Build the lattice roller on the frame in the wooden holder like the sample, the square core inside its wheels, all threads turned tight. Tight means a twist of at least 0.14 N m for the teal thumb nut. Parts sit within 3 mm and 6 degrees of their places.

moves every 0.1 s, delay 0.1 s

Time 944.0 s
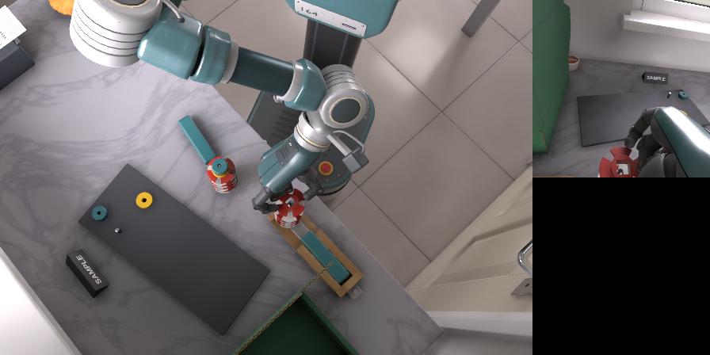C575 R509711294514590460406500466029t516516608i516577608m507545563r490542556l478542551e454636337

R501510501
R501505501
hold
hold
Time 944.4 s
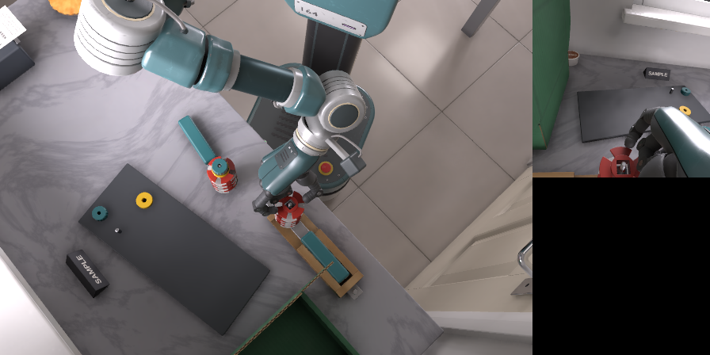C575 R509715294515590460406500466029t516516608i516577608m507545563r490542556l478542551e455638336

R501500500
hold
R501501500
R501502501
R501503501
R501503501
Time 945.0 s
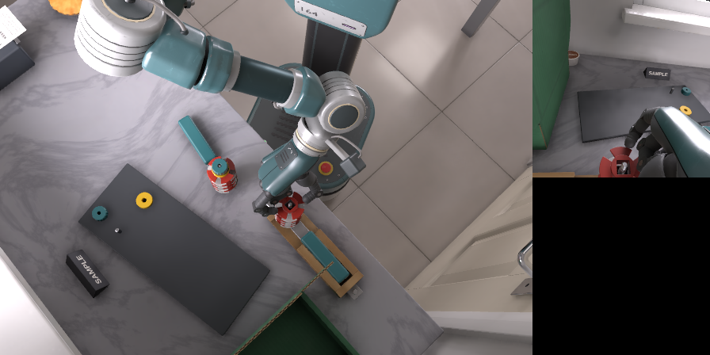C575 R509715293515590460406500466029t516516608i516577608m507545563r490542556l478542551e455638336

R501503500
R501504501
R501505501500501500500
R502505501
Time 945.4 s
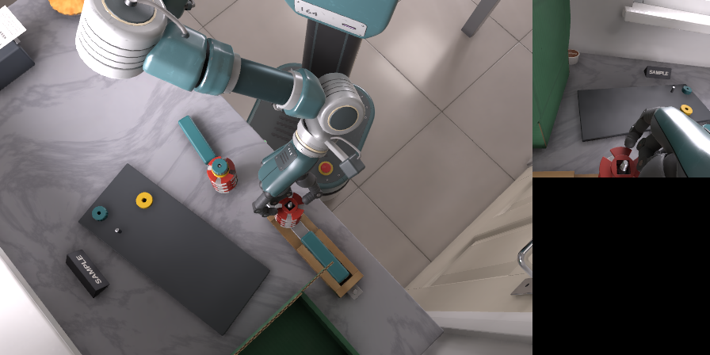C575 R509717293515590460406500466029t516516608i516577608m507545563r490542556l478542551e455639335

R502503500500501500500
hold
R501500501
hold
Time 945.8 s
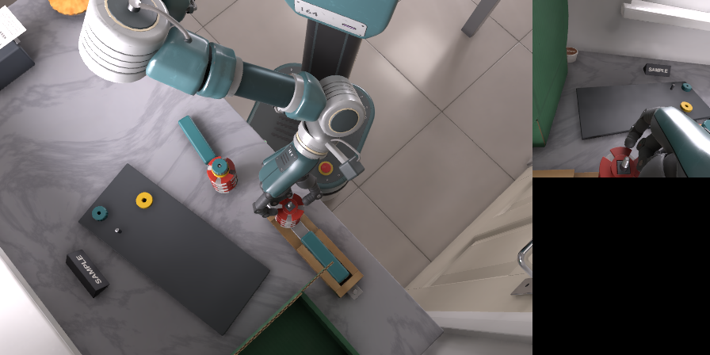C575 R509718293514590460405500468029t516516608i516577608m507545563r490542556l478542551e455640335

hold
Rt500503499i500497499
R501500500500499500500t500501500i500499500
R501500500500500500500t500499501i500501500
R501498501t499498503i500502500
R501492502
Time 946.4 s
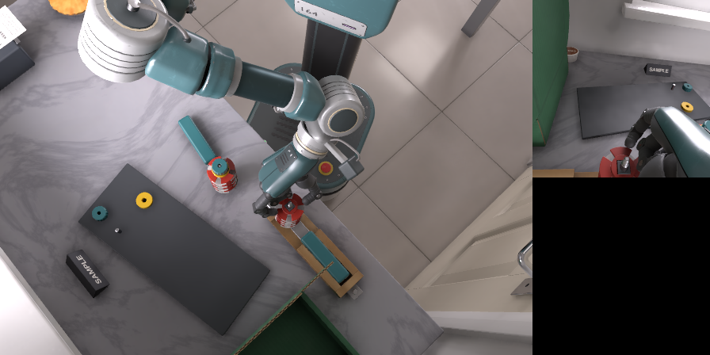C575 R509718293514590460405501467030t516516608i516577608m507545563r490542556l478542551e455640335

R499486503t500499501i499503503m500499505r500500503l501498504
R494482503498502500500t500499499m500499506r500499504l500499503
R487480503496503499500i499501502m500500506r500498507l501498506
R474480503492505498500m500500506l500499503
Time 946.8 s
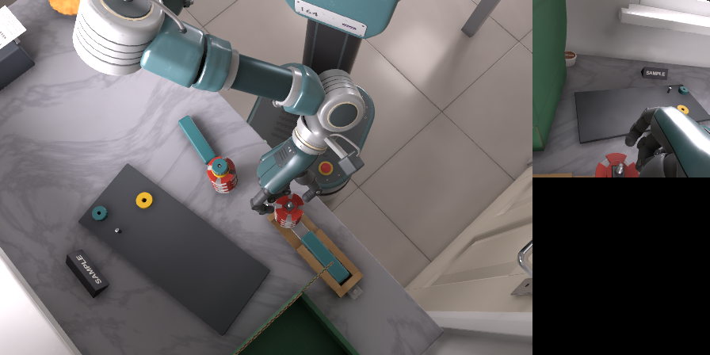C575 R508714294514590459405500468033t515514610i515580611m507544567r490542559l478540553e454637337

R462483502489507497500m500500505r500499504l500500503
R454486501486509497500m500500504l500500502
R451490501486509497500r500500502l501499502e464500530
R450494501488509498500l500500501e466503531
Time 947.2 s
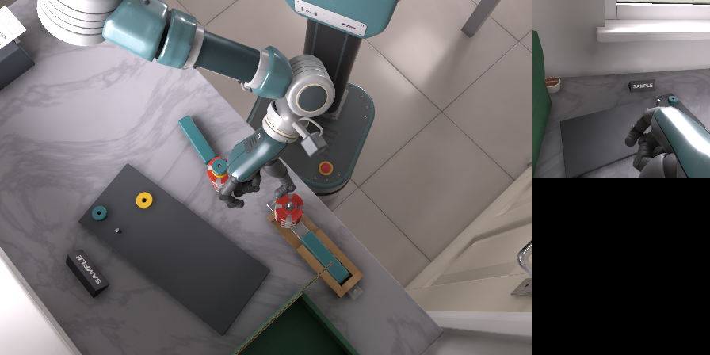C575 R491705294512581442402500479033t515513609i515580611m507544573r490540564l478540558e437635350

R450498501490509499500l500500501e468507530
R451504502494508500500e469511530
R451510502499506501500e471512531
R453517504505502501500e472513534
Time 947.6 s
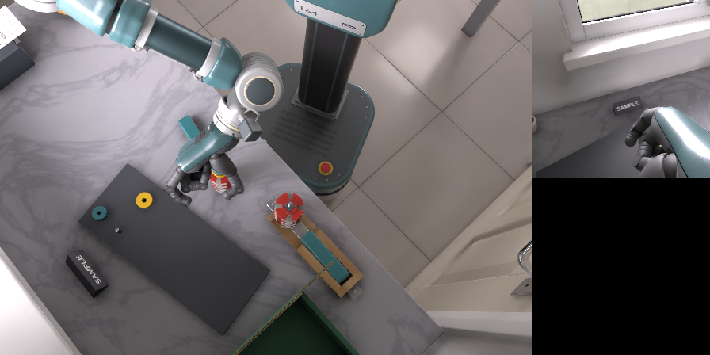C575 R469705294507573432400500490033t515513609i515580611m507544574r490540566l478539559e424639363

R456523506509498501500
R460528511511494502500e473522537
R463531514512491503500e470536541
R466533516512489503500e473541542
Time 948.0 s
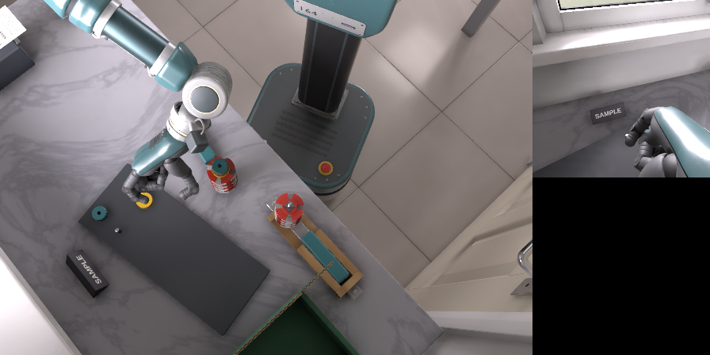C575 R451716298508582443401499486033t515513609i515580611m507544574r490540566l478539559e413648378

R470535515512488503500e479540539
R478536511509489503500e486533529
R486534506506492502500e492530517
R494525501503496502500
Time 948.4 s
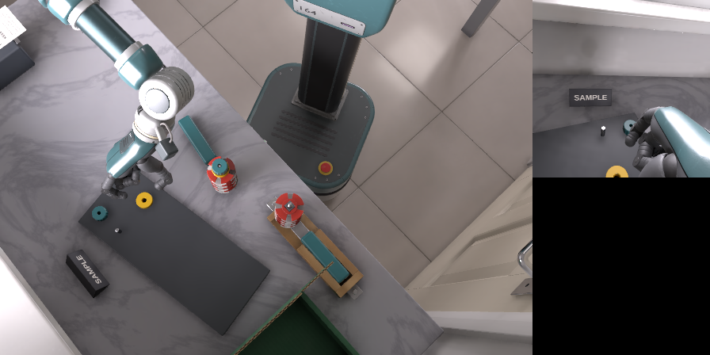C575 R440729303512589456404499472033t515513609i515580611m507544574r490540566l478539559e407659389

R499517498
R502508498
R502503500500500500500
R501499501
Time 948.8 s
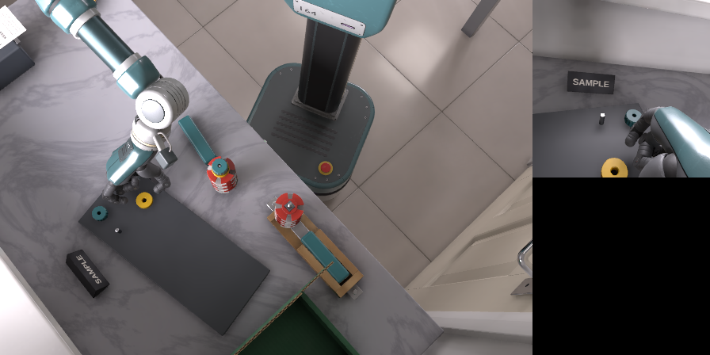C575 R438738303512591459405499468033t515513609i515580611m507544574r490540566l478539559e406665389

hold
R501500500t501503497i501498496
R503504498t501505497i501496496
R504508496t501505498i501496498
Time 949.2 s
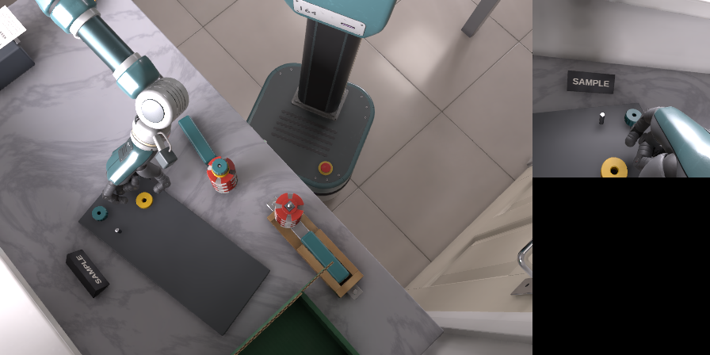C575 R438738303513590459405499468031t516515608i516579609m507544574r490540566l478539559e406665388

R504510496t500502500i500499500
R503509497t500503499i500497499m500500499r500500499
R502507499t500501500i500498500m500500501r500500501
R502505500i500498500m500499500r499500500
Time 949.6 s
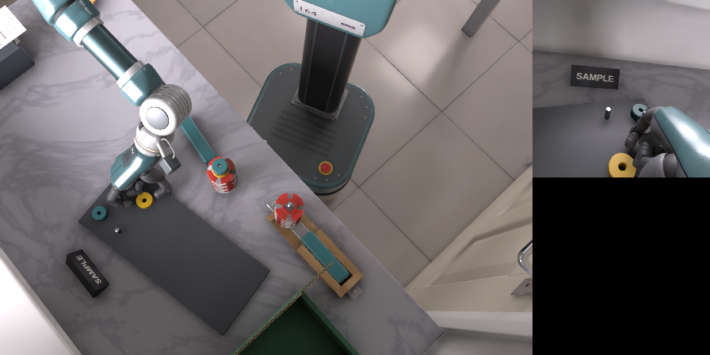C575 R439741301513591459405499468026t516519607i516576607m507544574r490540565l478539559e407667386

Rm500500501r500500501
Rt500501500i500498500m500500499r500501500
Rt501500500i500500501m499500500
Ri500501500
Rt500501500i500497500m500500501
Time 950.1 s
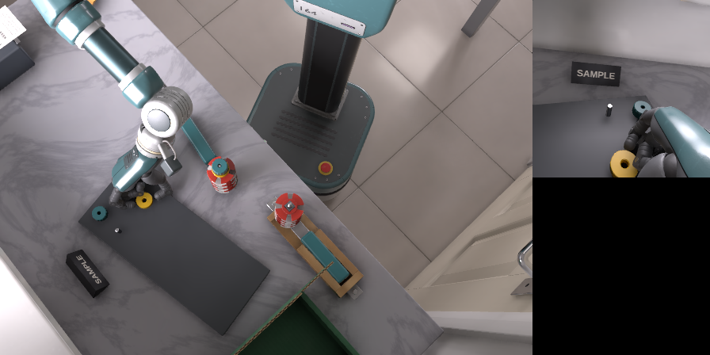C575 R439743301513590459405499468023t517520606i516573608m506544574r490541566l478539559e407667385

R501499500500499500500t500507500i500495500r500499500
R500499500t500505500i501495500
Rt500504500i500495500
R501500501500501500500i500496500
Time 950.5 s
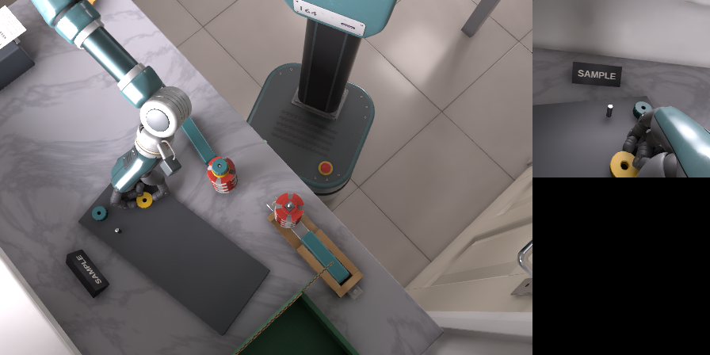C575 R439743301513590460406499467016t517525607i517569608m506544575r490540566l478539559e407667386

Rt499497500i500499500
Rt500500499i501498499m500500499r500500499
Rt500503499i501496498m500500497r500500497l501500497
Rt501505498i501495497
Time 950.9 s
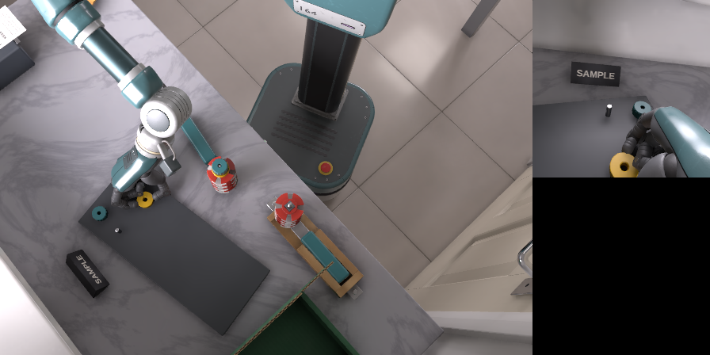C575 R439743301513590459405499468016t517524606i518567608m506544574r490540565l478539559e407667385

R501499500t500504499i500496498m500500497r500500497
R501498500t501506498i501493498m500500497r500500497l501501498
R501491500t500505498m500500497l501501498
R503483500499500500500t500505498m500500497r500500497l500500498
